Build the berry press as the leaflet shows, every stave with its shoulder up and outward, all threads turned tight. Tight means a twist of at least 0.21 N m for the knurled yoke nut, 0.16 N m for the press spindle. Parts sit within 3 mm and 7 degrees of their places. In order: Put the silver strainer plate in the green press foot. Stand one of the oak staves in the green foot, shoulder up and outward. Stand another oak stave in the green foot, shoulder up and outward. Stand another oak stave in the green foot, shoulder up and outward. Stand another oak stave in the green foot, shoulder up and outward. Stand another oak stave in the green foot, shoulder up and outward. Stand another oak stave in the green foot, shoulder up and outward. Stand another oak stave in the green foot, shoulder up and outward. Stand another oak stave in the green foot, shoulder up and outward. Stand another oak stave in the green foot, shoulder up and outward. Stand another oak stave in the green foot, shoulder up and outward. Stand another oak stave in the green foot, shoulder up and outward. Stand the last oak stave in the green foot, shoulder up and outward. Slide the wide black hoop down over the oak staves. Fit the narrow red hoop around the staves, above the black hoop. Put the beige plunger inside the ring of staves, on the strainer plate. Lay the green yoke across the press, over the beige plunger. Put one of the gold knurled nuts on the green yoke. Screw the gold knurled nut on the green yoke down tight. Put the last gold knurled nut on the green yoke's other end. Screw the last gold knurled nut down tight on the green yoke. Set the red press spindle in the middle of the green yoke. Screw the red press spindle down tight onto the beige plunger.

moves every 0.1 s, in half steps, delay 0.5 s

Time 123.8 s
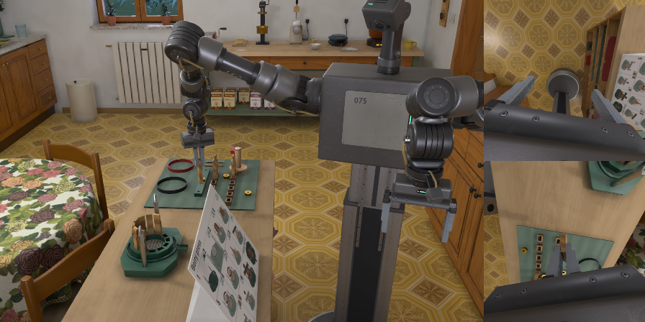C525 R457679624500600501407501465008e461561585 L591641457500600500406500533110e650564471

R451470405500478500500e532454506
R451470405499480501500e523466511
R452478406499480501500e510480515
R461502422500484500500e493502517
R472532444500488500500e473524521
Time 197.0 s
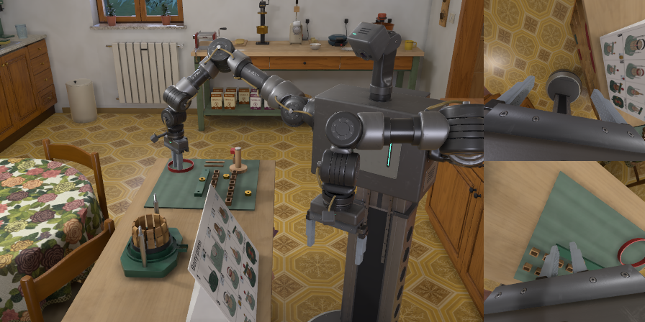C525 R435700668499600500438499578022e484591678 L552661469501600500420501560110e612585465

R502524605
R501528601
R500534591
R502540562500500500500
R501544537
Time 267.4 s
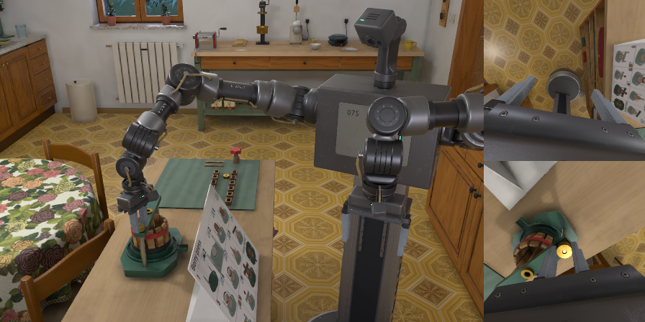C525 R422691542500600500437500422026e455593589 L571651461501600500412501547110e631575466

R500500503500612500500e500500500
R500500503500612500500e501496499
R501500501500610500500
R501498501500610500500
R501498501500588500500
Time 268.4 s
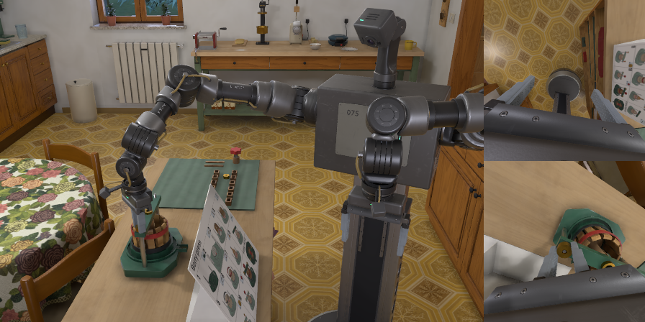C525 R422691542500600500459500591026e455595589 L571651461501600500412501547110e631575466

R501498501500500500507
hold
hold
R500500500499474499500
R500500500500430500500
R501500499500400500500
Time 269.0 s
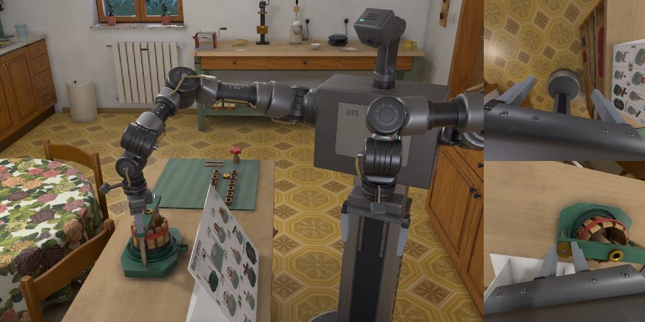C525 R422691542499600500468500595036e455595589 L571651461501600500412501547110e631575466

R501500499500390500500
R500498500500388500500
R500498500500388500500
R500500500500388500500
R501500501500390500500
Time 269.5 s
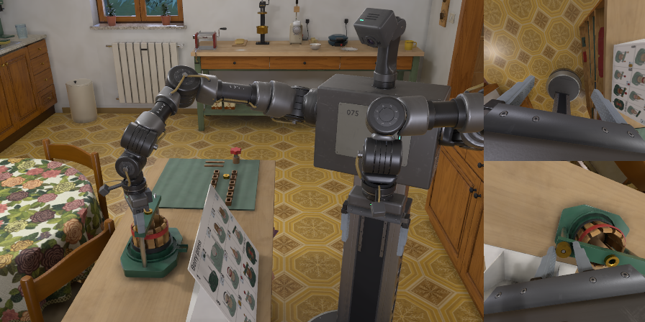C525 R422691542500600500440500580033e455593588 L571651461501600500412501547110e631575466

R501498501500390500500
R500498500499388501500
R500500500499388501500
R501500499500388500500
R500500500500390500500
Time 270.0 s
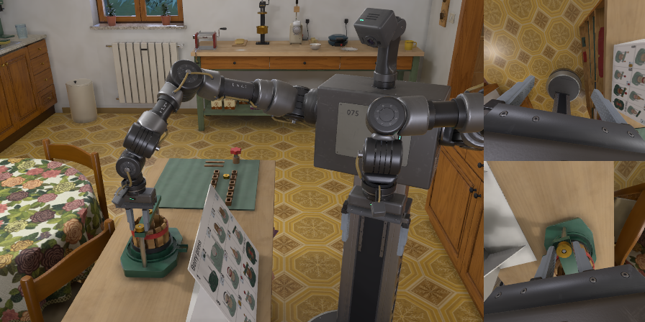C525 R422691542500600500401500490033e458588585 L571651461501600500412501547110e631575466

R500498500500388500500
R500498500499388501500e505492493
R500500500499390501500e498500504
R501500501500390500500e498502504
R500500503500390500500e500500500
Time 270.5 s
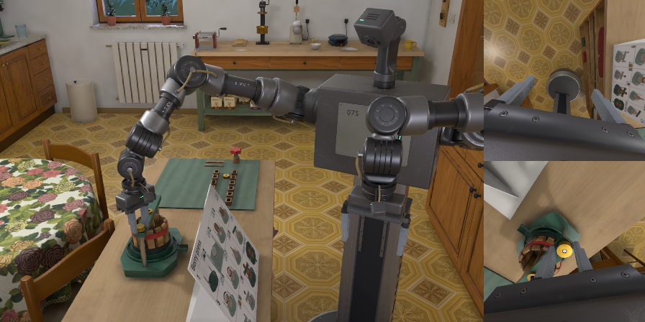C525 R422691542500600500457500410033e461583580 L571651461501600500412501547110e631575466

R500500500500390500500e500500500
R501500499500388500500e500500500
R501498499500388500500e500500500
R500498500500388500500e501498499
R500500500499388501500e500500500
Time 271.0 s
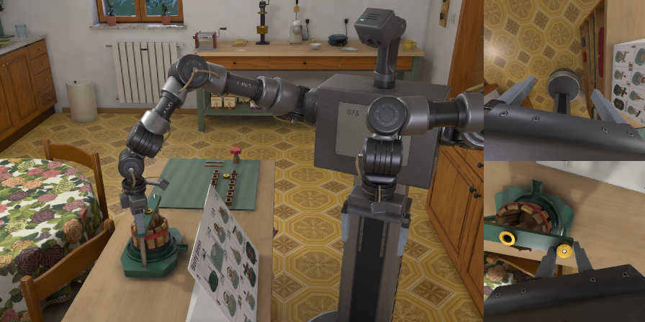C525 R422691542500600500547500412033e462582579 L571651461501600500412501547110e631575466

R500500500500390500500e500500503
R500500500500388500500e500500500
R500500500500388500500e501498499
R501500501500388500500e501498499
R500498500500388500500
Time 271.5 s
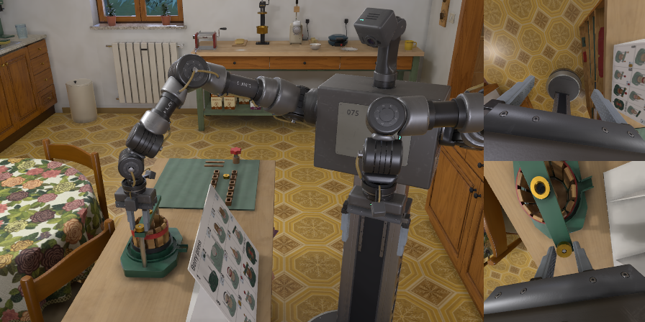C525 R422691542500600500600500505033e462582579 L571651461501600500412501547110e631575466

R500498500500414500500
R500498500500458500500
hold
R500500500
R500500500500500500484
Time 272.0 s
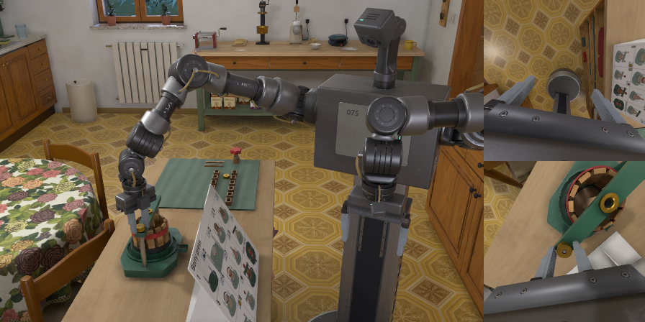C525 R422691542500600500547500588033e462581577 L571651461501600500412501547110e631575466

hold
hold
hold
hold
hold
R501500501500526500500
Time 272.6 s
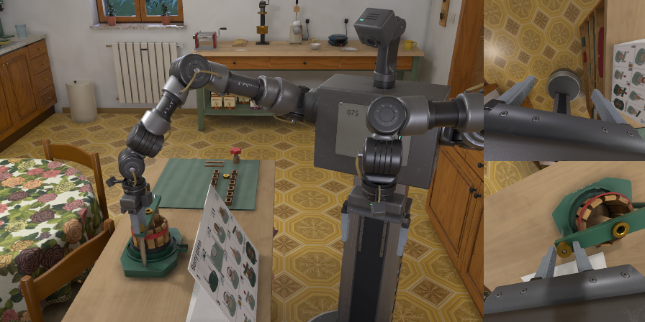C525 R422691542500600500520500598033e463581576 L571651461501600500412501547110e631575466

R501500501500568500500
R501500501500600500500e484516525
R500500500500610500500
R500500500500612500500
R501500499500610500500
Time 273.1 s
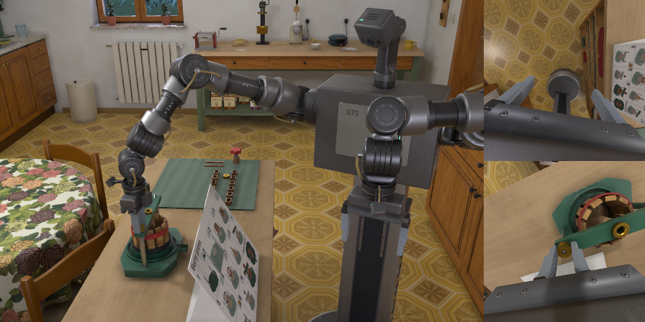C525 R422691542500600500526500596026e463581576 L571651461501600500412501547110e631575466

R500500500500610500500
R500500500500610500500
R500500500500612500500
R500500500500612500500e487524519
R500500500500610500500
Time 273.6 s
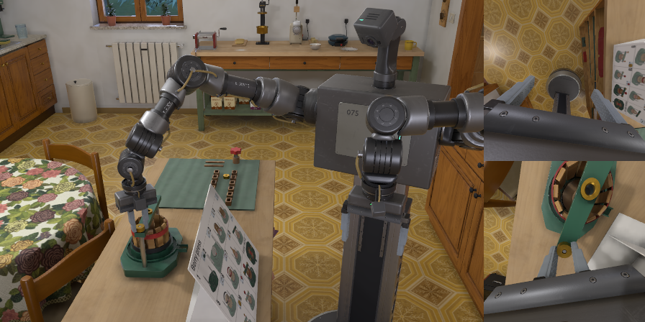C525 R422691542500600500591500542026e460584581 L571651461501600500412501547110e631575466

R500500500499610501500
R500500500499610501500
R500500500500610500500
R500500500500610500500e499506501
R499500501500612500500
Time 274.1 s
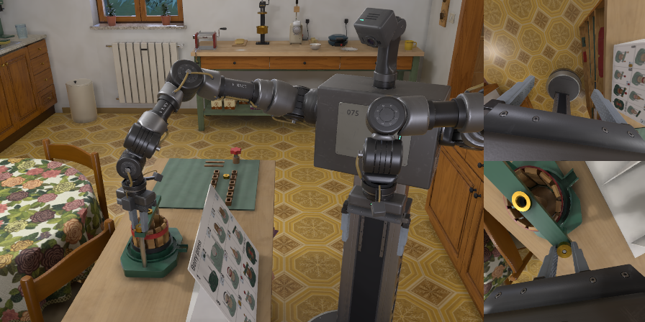C525 R422691542500600500576500436026e457591586 L571651461501600500412501547110e631575466

R499500501500612500500e500498500
R499500501500612500500e501496499
R499500501500610500500e501496499
R499500501500610500500e500500500
R499500501500612500500
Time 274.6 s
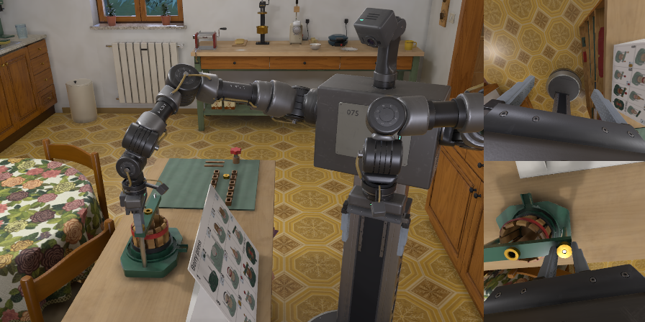C525 R422691542500600500486500401026e455594588 L571651461501600500412501547110e631575466

R499500501500610500500e500502500
R500500503500610500500e503492497
R500500503500612500500
R500500503500612500500e500498500
R500500503500612500500
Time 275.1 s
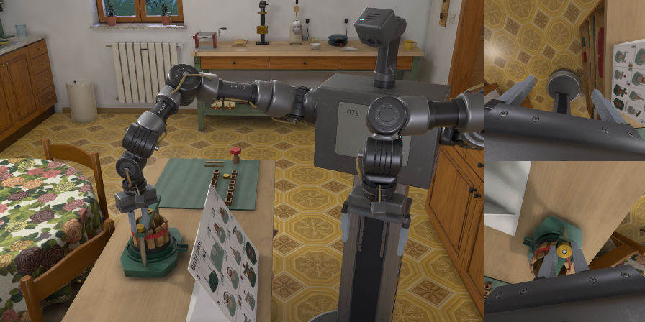C525 R422691542500600500408500461026e455594588 L571651461501600500412501547110e631575466

R501500501500612500500e500500500
R501500501500612500500
R501500501500586500500
R501500501500544500500
hold
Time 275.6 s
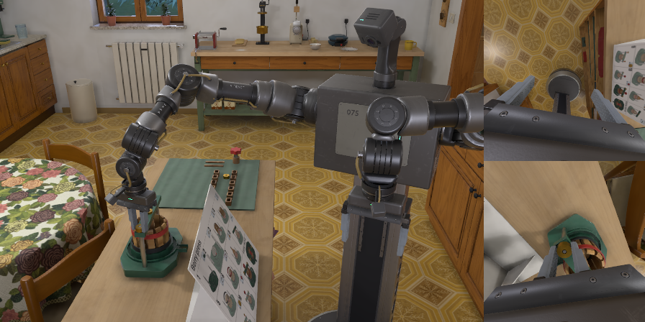C525 R422691542500600500419500558026e455594588 L571651461501600500412501547110e631575466

hold
R501500501500498500510
R501500501499498499507
hold
R501500501500500500500
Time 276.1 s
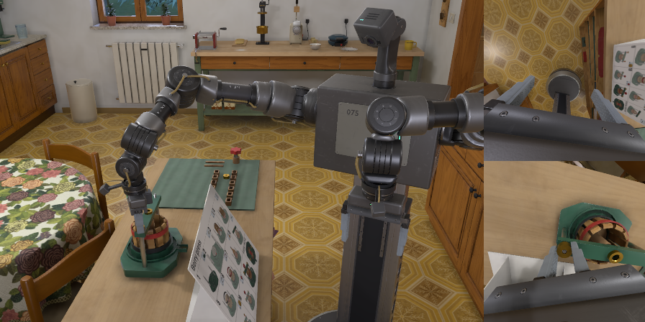C525 R422691542500600500466500594026e455595589 L571651461501600500412501547110e631575466

R501498499500492500500
R500498497500454500500
R500500497500412500500
R501500501500392500500
R501498501500390500500
R500498500500388500500
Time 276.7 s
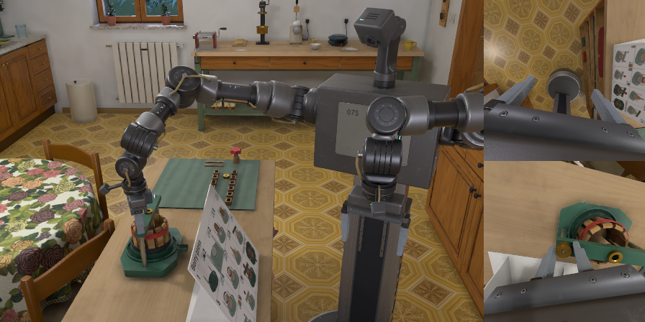C525 R422691543500600500466500594033e455595589 L571651461501600500412501547110e631575466

R500498500499388501500
R500500500499388501500
R501500501500388500500
R500500500500390500500
R500500500500388500500
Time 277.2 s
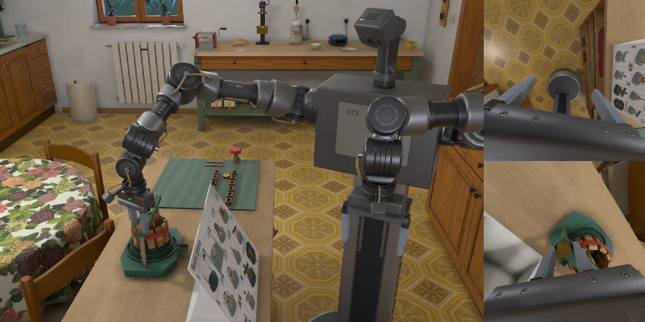C525 R422691542500600500408500538033e457590586 L571651461501600500412501547110e631575466

R501498499500388500500
R500498500499388501500
R500498500499390501500e508488488
R501500501500390500500e505494493
R500500500500390500500e502500496
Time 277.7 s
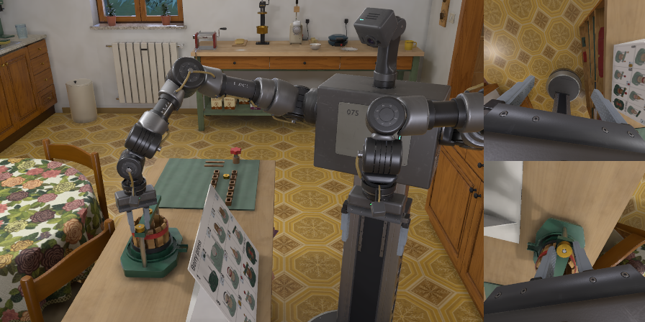C525 R422691542500600500420500440033e460585582 L571651461501600500412501547110e631575466

R500500500500388500500e501500499
R500500500499388501500e501498501
R501500501499390501500e498500504
R501498501500390500500e499500501
R500498500500388500500e500500497
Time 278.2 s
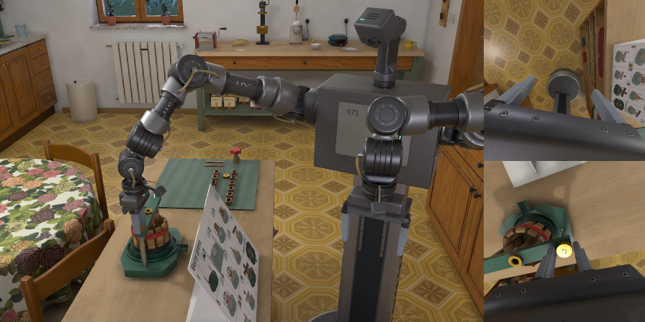C525 R422691542500600500510500400033e462583579 L571651461501600500412501547110e631575466

R500500500500388500500e501500499
R500500500500388500500e500500500
R500500500500388500500e501498499
R500500500500388500500e500500500
R501500501500388500500e500500503
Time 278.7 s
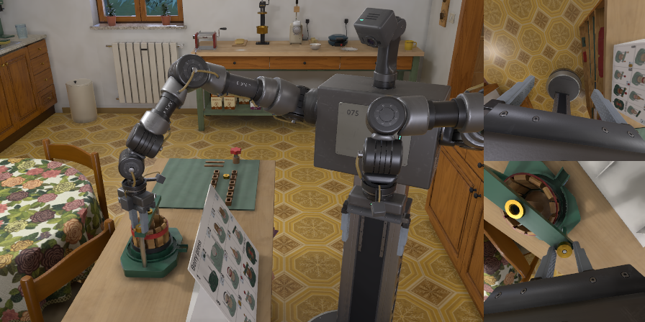C525 R422691542500600500590500457033e462582579 L571651461501600500412501547110e631575466

R500498500499388501500e500498503
R500500500500390500500
R501500499500398500500e510492484
R501498499500434500500
R500498500500474500500
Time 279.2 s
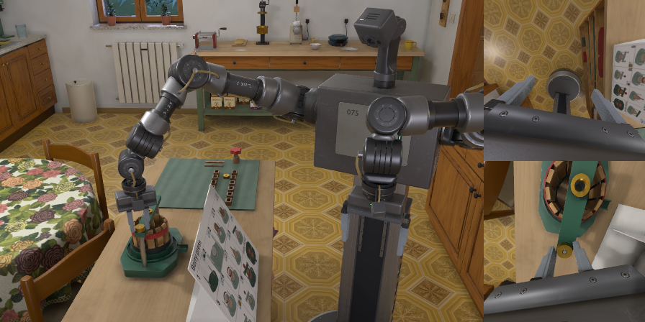C525 R422691542500600500583500556033e462582578 L571651461501600500412501547110e631575466

hold
R500500500500500500484
hold
hold
R501500501
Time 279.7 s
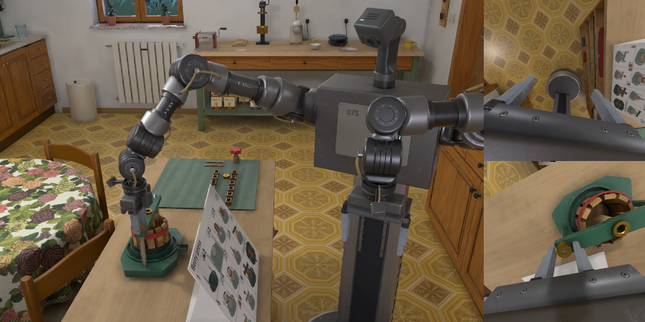C525 R422691542500600500518500598033e463581576 L571651461501600500412501547110e631575466

hold
hold
R501500501500508500500
R500500500500544500500
R500500500500584500500
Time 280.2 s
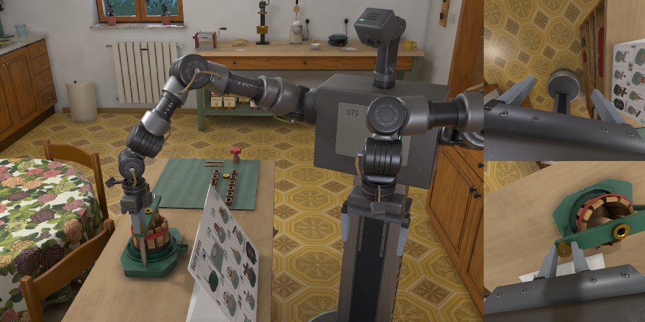C525 R422691542500600500517500599026e463581576 L571651461501600500412501547110e631575466

R500500500500604500500
R500500500500606500500
R500500500500608500500
R500500500500608500500e484522525
R500500500500606500500
R500500500500606500500
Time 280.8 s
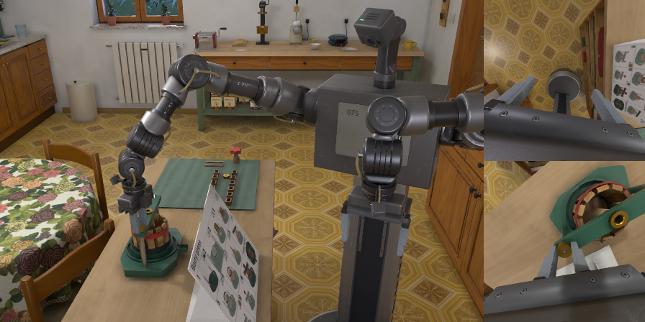C525 R422691542500600500555500583026e461583579 L571651461501600500412501547110e631575466

R500500500500608500500
R500500500500608500500
R500500500500608500500
R500500500500608500500
R500500500500606500500
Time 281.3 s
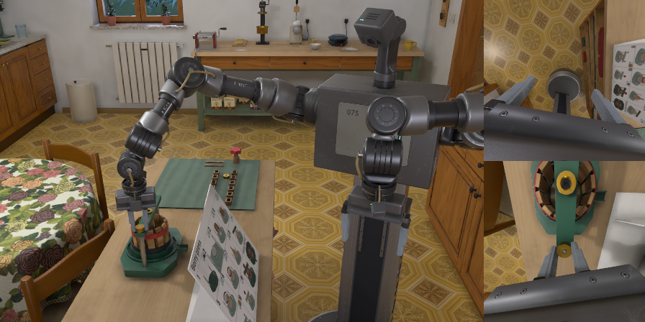C525 R422691542500600500600500510026e459587583 L571651461501600500412501547110e631575466

R500500500500606500500
R500500500500608500500e495512507
R500500500500604500500e500500500
R499500501500588500500
R499500501500570500500e501496499
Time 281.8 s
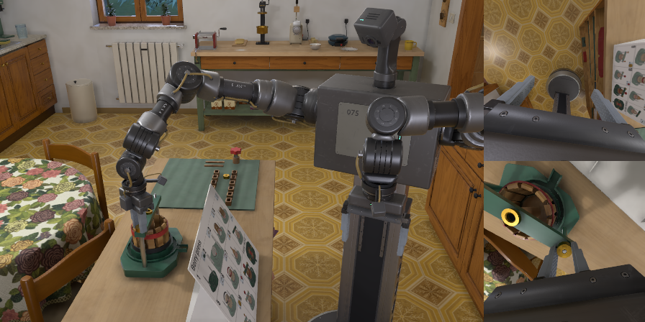C525 R422691542500600500562500422026e456591587 L571651461501600500412501547110e631575466

R499500501500560500500
R499500501500558500500
R499500501500558500500e500500500
R499500501500560500500
R500500500500560500500
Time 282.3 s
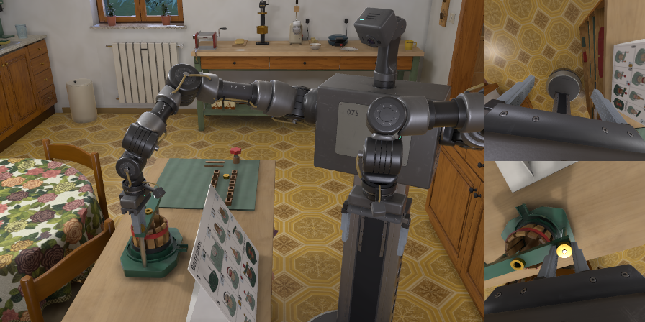C525 R422691542500600500469500405026e455593588 L571651461501600500412501547110e631575466

R500500500500562500500e501496499
R500500500500560500500
R501500499500560500500
R501500499500558500500e501496499
R500500500500556500500
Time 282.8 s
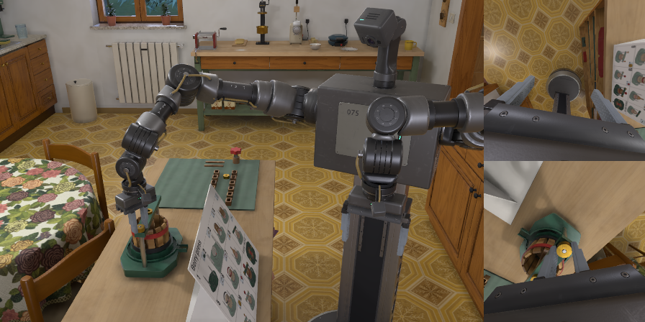C525 R422691542500600500425500434027e455594588 L571651461501600500412501547110e631575466

R500500500500536500500
R500500500500514500500
hold
hold
R500500500500500500511
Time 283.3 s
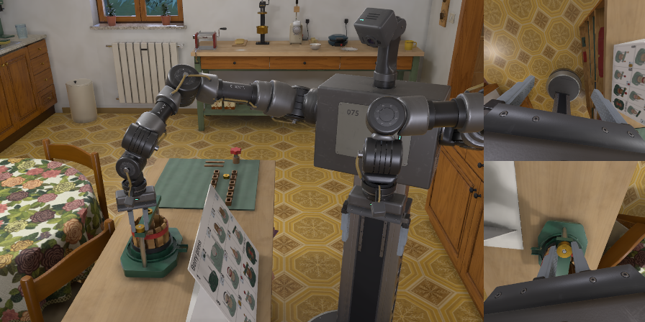C525 R422691542500600500402500482027e455593588 L571651461501600500412501547110e631575466

hold
hold
hold
R501496501
R501486501
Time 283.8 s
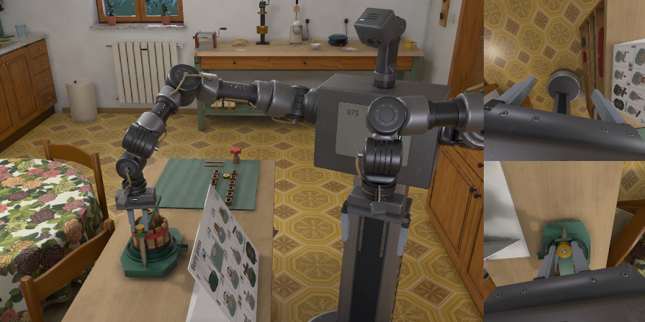C525 R422691542500600500400500493027e455593588 L571651461501600500412501547110e631575466

R500472503500500500506
R505454512500498500500
R511442528500494500500
R522458558500486500500
R531484587500478500500
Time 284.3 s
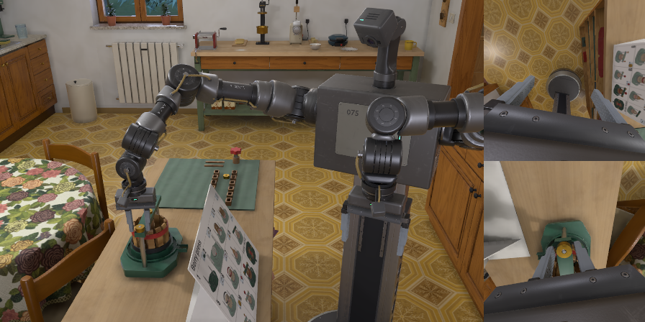C525 R422691542500600500400500493038e455593588 L571651461501600500412501547110e631575466

R537502606501474499500
R537510609501474499500
R539512607501474499500e502534623
R539512602500474500500e508542618
R532510581500478500500e511534589
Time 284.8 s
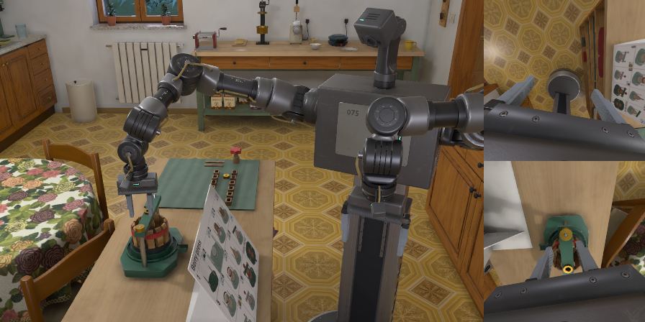C525 R425680551500600500401500485044e456586604 L571651461501600500412501547110e631575466

R522508555501486499500
R517506546503490500500
R514506543503490500500
R516506542501488499500e511538549
R516508542500488500500e515510538
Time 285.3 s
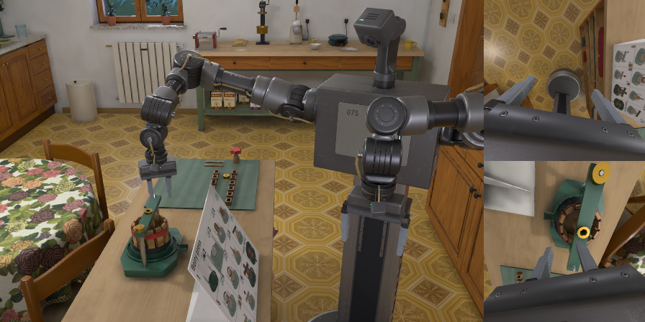C525 R435683578500600499407499462044e457593634 L571651461501600500412501547110e631575466

R516508542500488500500e519472531
R517506544501490501500e523450525
R518506545503490500500e524442521
R518508548501488499500
R525516571499482499500
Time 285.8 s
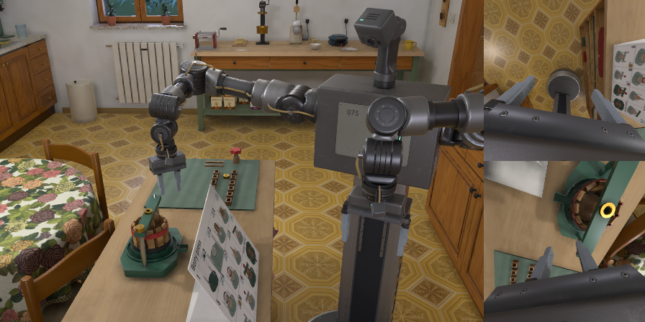C525 R439685590500600499412500452044e460602647 L571651461501600500412501547110e631575466

R532524594499478499500
R537526606500476500500
R540526606500474500500
R539524604500474500500
R539526604500474500500
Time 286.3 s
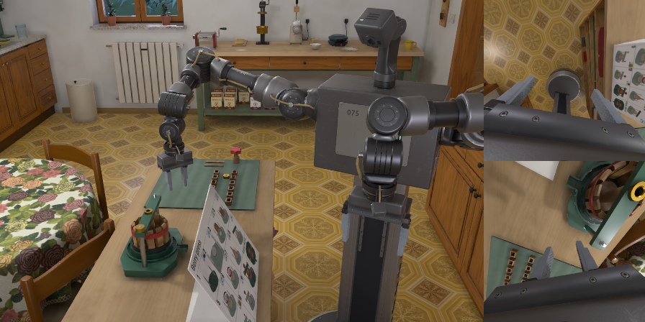C525 R444687602500600500418500443044e467588654 L571651461501600500412501547110e631575466

R537526606500474500500
R539526607500472500500
R539526607500472500500
R539526604500474500500
R539526604500474500500
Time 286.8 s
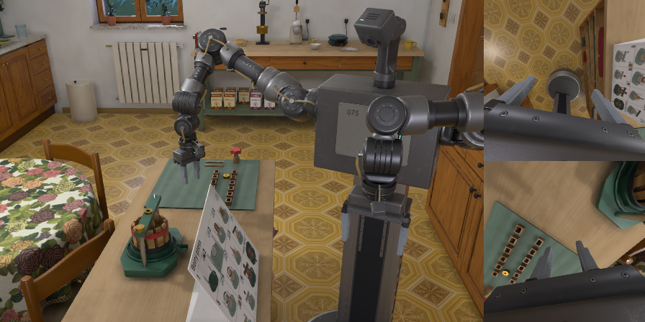C525 R454694630500600500434500425044e479577664 L571651461501600500412501547110e631575466

R539526604500474500500
R537526606501474501500
R537526606501474501500e525518531
R539526604500474500500e529524536
R538528603501474499500e532530539
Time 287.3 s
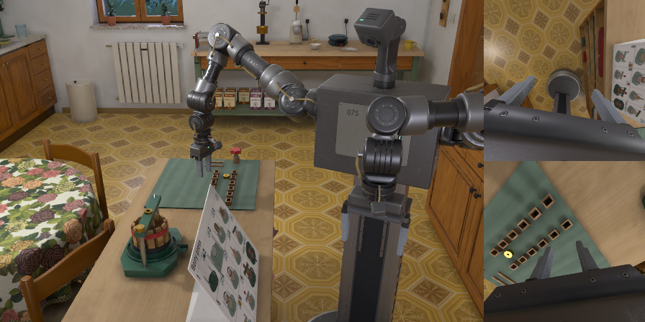C525 R463701655500600499452500412044e487575670 L571651461501600500412501547110e631575466

R535532597501474499500
R531536587501478501500
R523542562501484501500
R513544536500490500500
R505536514e501536513
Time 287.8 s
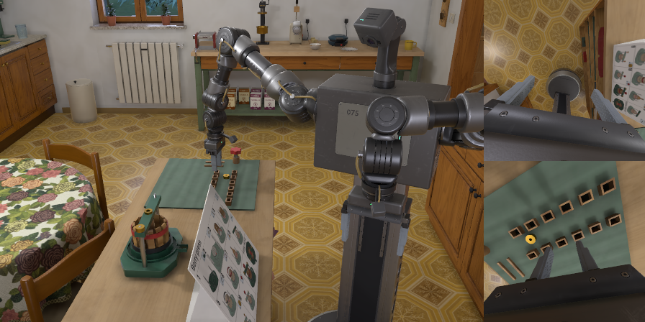C525 R474709686500600499477499403044e495581680 L571651461501600500412501547110e631575466

R501522504e508522512
R501512499e512512511
R501504499e509506508
Re507502505
hold
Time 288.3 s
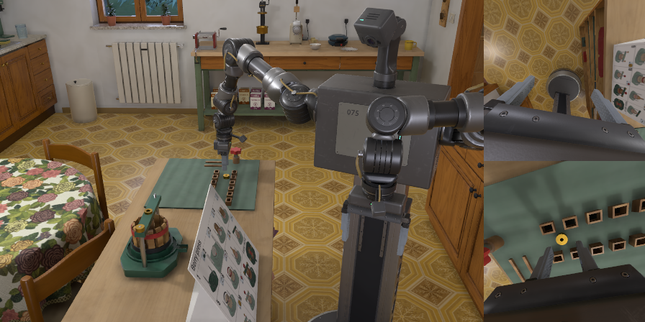C525 R480720703500600499492499400044e497592686 L571651461501600500412501547110e631575466

hold
R500500500
hold
hold
R503508500
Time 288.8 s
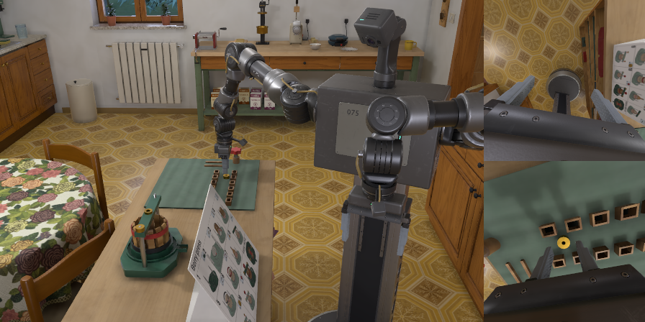C525 R480722703500600499492499400044e499593688 L571651461501600500412501547110e631575466

R503516500e509518510
R501528501e513530515
R501536501e520540520
R500532500e526536520
R500520500e522528516
R501510499e512514508
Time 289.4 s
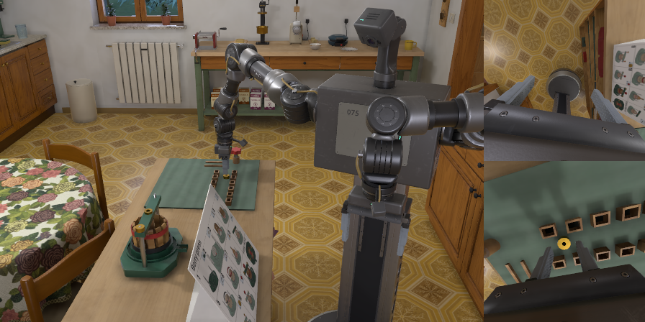C525 R481724703500600499492499400044e500595689 L571651461501600500412501547110e631575466

hold
hold
R500500500500500500460
R501500501500500500460
R501500501500500500460
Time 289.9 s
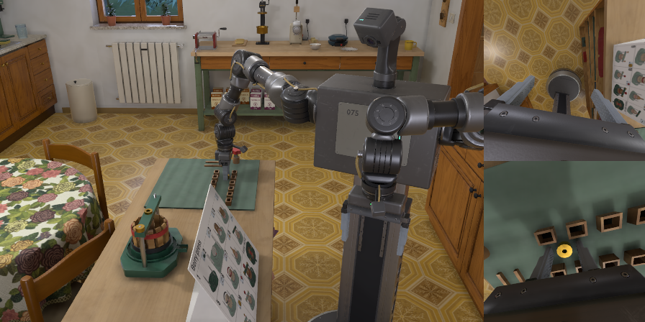C525 R481731703500600499492499400044e505603693 L571651461501600500412501547110e631575466

R500498500501500501465
hold
hold
hold
R500488500
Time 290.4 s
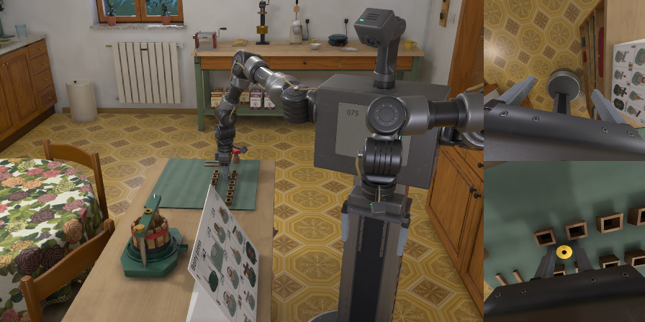C525 R481731703500600499492499400027e505603693 L571651461501600500412501547110e631575466

R500472497
R497450487499496499500
R487434474500490500500
R475434447500480500500
R462444424500472500500
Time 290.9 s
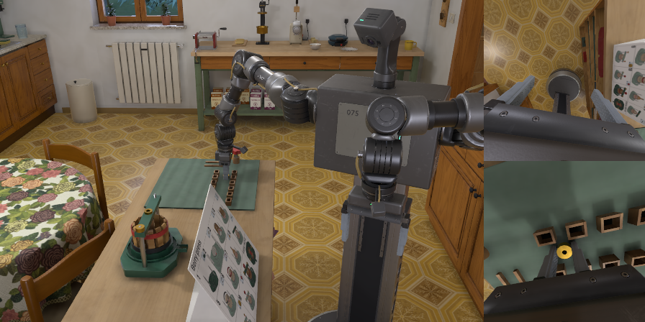C525 R481730703499600500492500400026e506602693 L571651461501600500412501547110e631575466

R456454411499466499500
R456460411499466499500e465466467
R455460409500466500500e469470468
R455460409500464500500
R455460409500464500500
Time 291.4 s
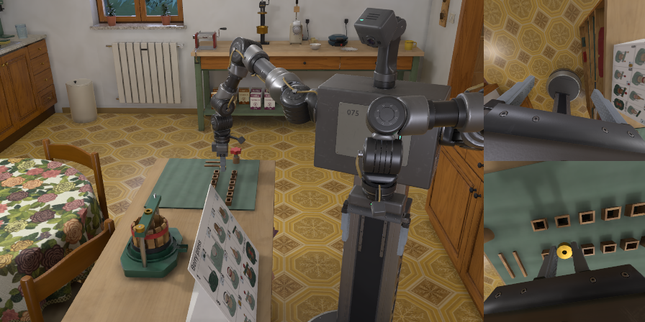C525 R476715693500600500506500400026e502588687 L571651461501600500412501547110e631575466

R456460408499466501500
R456460408497466500500
R455458409499466499500
R455458409500466500500e471490467
R456460411500466500500e471498470
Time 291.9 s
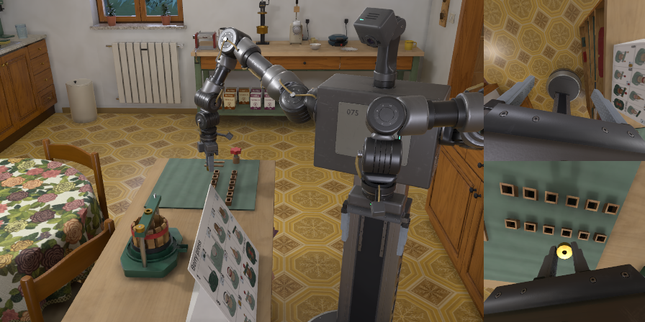C525 R463704669500600501537501407026e492579678 L571651461501600500412501547110e631575466

R455460409500464500500
R455460409500464500500
R455460409500466500500
R455460409500466500500
R455460409499466501500
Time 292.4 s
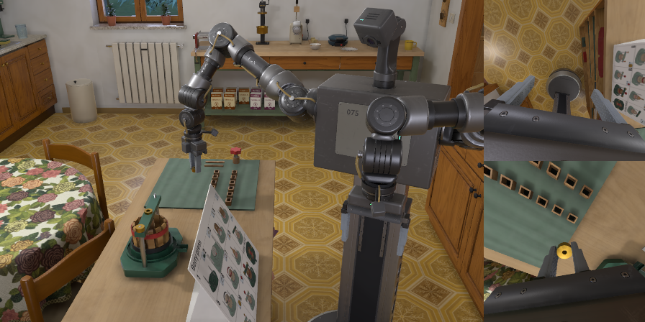C525 R451693645500600500564500424026e484576668 L571651461501600500412501547110e631575466

R456460411499466501500
R456458411500466500500
R455460409500466500500
R456466411500466500500
R458474417499468501500
